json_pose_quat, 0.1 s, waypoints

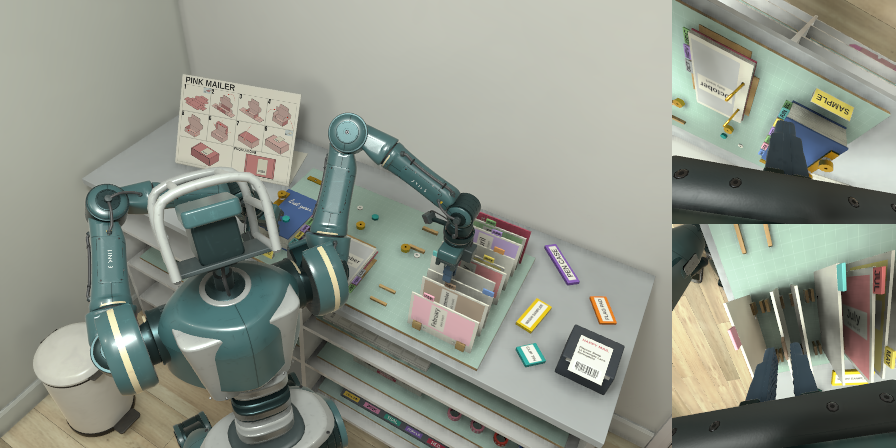R -37 -525 184, 0 0 -100, 50 -87 0, 16. L 332 -222 147, 9 -41 -91, 76 62 -20, 0. Base. Camera -722 157 1233, 64 -34 -69, -47 -88 1
{"right": {"position": [-0.037, -0.525, 0.184], "rotation": [0.000, -0.967, -0.256, -0.003], "gripper": 0.016}, "left": {"position": [0.332, -0.222, 0.147], "rotation": [0.130, 0.403, 0.889, -0.172], "gripper": 0.000}, "base": [0.000, 0.000, 0.000]}

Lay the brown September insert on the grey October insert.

{"right": {"position": [-0.038, -0.527, 0.182], "rotation": [0.001, -0.967, -0.256, -0.002]}, "left": {"position": [0.331, -0.222, 0.146]}}
